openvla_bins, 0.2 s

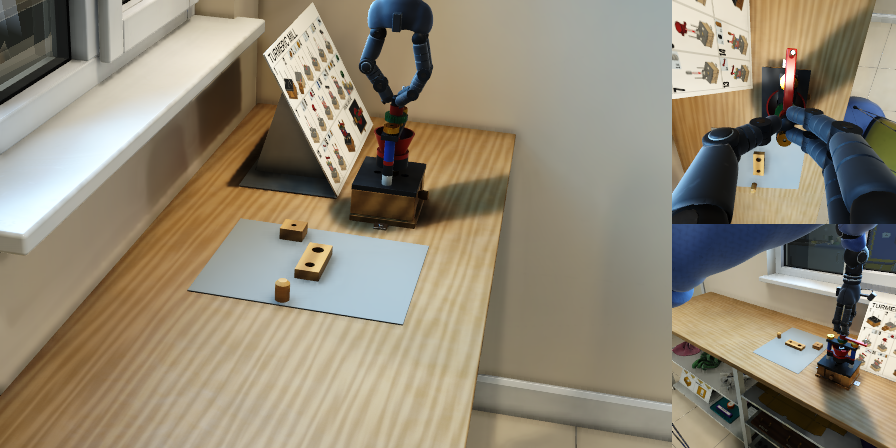R 105 -232 1907, -4 91 42, 98 12 -16, 5, tips 0 -14 176, 15 12 177, -15 14 177. Base. Camera 814, 6 -90 -42

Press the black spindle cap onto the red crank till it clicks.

128 131 129 128 128 128 0 128 128 128 128 128 128 128 128 128 128 128 128
